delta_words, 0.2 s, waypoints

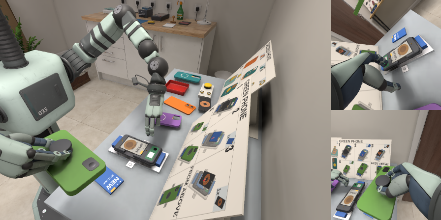R -196 273 212, 45 65 61, 81 -1 -59, 11, tips 13 24 103, 13 57 105, 5 38 52, -9 36 47. L -35 420 433, 0 100 -2, 7 2 100, 61, tips 13 -3 105, 20 -77 105, 5 -76 105, -9 -34 55. Base. Camera 497, 2 62 78, 100 -3 0

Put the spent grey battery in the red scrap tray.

R close 11t498517495i503478492m500500500r500500500 L left 36 down 5 near 34 cw 12 open 1t500500500i500500500m500500500r500500499 B500500500
